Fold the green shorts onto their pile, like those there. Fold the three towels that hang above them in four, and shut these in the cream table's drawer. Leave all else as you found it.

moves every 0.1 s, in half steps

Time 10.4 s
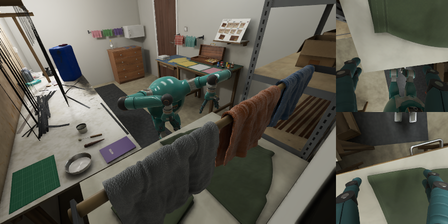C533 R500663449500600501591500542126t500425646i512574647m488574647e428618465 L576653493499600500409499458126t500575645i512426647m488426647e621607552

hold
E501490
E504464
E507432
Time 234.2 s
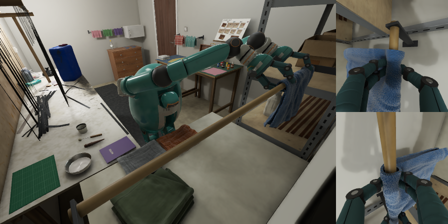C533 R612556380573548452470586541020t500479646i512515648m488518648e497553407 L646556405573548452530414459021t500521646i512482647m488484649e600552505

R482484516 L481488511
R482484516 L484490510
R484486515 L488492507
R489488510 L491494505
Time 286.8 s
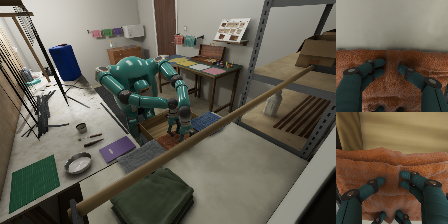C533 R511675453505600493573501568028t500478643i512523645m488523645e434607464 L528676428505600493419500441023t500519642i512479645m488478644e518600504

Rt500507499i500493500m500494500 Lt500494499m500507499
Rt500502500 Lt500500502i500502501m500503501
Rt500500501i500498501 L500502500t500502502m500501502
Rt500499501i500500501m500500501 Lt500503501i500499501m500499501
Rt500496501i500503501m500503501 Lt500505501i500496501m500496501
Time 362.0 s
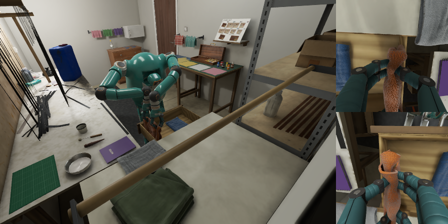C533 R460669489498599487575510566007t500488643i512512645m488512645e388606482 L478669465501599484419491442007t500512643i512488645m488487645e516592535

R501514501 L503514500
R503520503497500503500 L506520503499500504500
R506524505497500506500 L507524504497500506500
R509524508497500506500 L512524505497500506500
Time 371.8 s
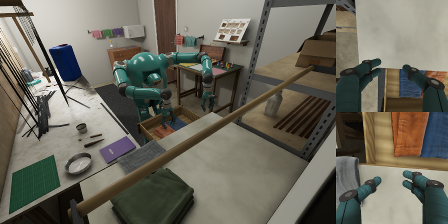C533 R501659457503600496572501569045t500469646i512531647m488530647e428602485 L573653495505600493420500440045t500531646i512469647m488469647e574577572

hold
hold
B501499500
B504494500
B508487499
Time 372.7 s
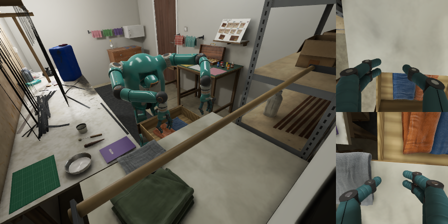C533 R493659446503600496573501569045t500469646i512531647m488530647e421602473 L566653483505600493420500440045t500531646i512469647m488469647e568577560

B521466497
B522466497
B521467497
B519469498
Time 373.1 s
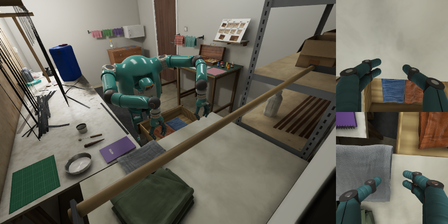C533 R483659430503600496573501568045t500468646i512531647m488530647e411602458 L557653467506600493419500441045t500531646i512469647m488469647e559577544

B517473498
B514478499
B510484499
B506490499
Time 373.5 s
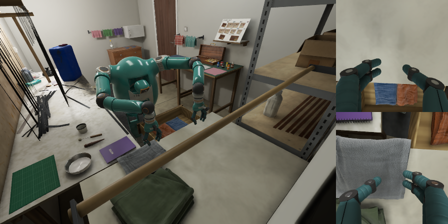C533 R477659419503600496573500568045t500468646i512531647m488530647e405602448 L550653456506600493419500441045t500531646i512469647m488469647e553577533

hold
hold
hold
hold
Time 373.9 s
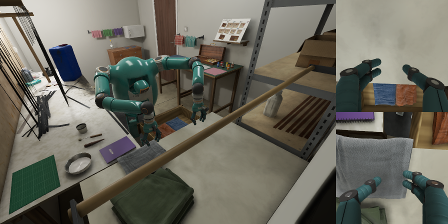C533 R476659419503600496574501568045t500468646i512531647m488530647e404602448 L550653455505600493419500441045t500531646i512469647m488469647e552577532

hold
R500508497
R503516497
R505528494
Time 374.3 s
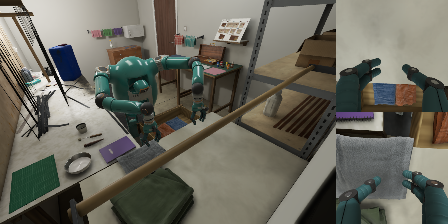C533 R476661419503600496574500568045t500468646i512531647m488530647e404603448 L549653455505600493419500441045t500531646i512469647m488469647e552577532

R505536491
R504540490
R504538493
R504534493
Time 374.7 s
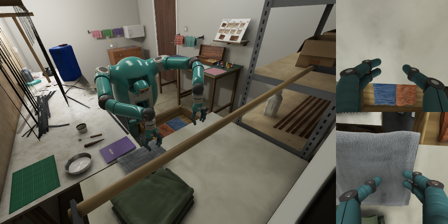C533 R477669417503600496574500568045t500468646i512531647m488530647e407606450 L549653455505600493419500441045t500531646i512469647m488469647e552577532

R503530497
R501526498
R500522497
R501516498
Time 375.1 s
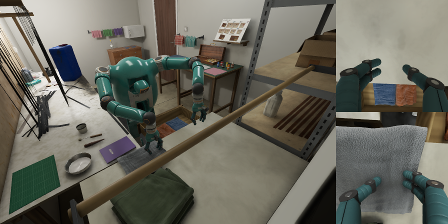C533 R478675416503600496574500568045t500469646i512531647m488530647e409609451 L549653455505600493419500441045t500531646i512469647m488469647e552577532

R501510498
Rm500501500
hold
hold
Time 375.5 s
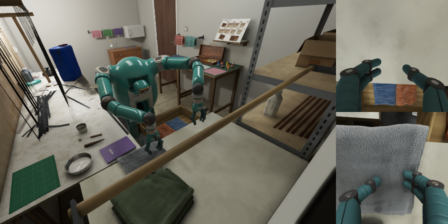C533 R478675416504600496574500568045t500468646i512530646m488530646e409609451 L549653455505600493419500441045t500531646i512469647m488469647e552577532

hold
R500506500
R502506501t500499499m500502500
R505506507
R509506511497500500500
R513506516
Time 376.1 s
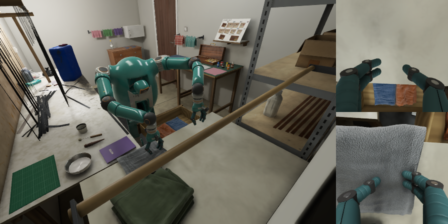C533 R479675417504600495574500568045t500467645i512528646m488530646e409609451 L549653455505600493419500441045t500531646i512469647m488469647e552577532

R517504520497498500500t500501500i500504501
R520504523498498499500i500505501
R523504522497500497500m500503501
R524504524t500502501i500506502
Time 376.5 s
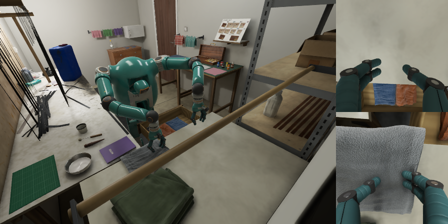C533 R483675421505600494573500568045t500467645i512529646m488530646e410610452 L549653455505600493419500441045t500531646i512469647m488469647e552577532

R529504525497500500500
R533504526496500499500i500506502
R536506529
R539506531497500497500
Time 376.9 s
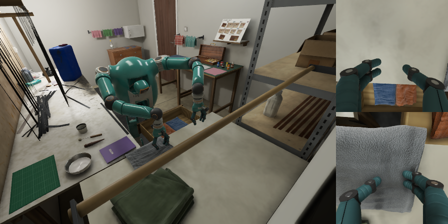C533 R489675426506599492573501568045t500469646i512530647m488531647e415610454 L549653455505600493419500441045t500531646i512469647m488469647e552577532

R542506531497500497500i500506501
R545506534496500499500
R545506534494500498500m500501500
R545506534t500500499
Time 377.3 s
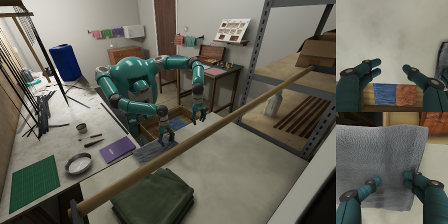C533 R498675433508599489573501568045t500469646i512530646m488532647e421609458 L549653455505600493419500441045t500531646i512469647m488469647e552577532

R542506531497500497500
R540506530496500499500
R539506528496500499500i500506502m500500501
R540506530497500497500i500507502m500500501
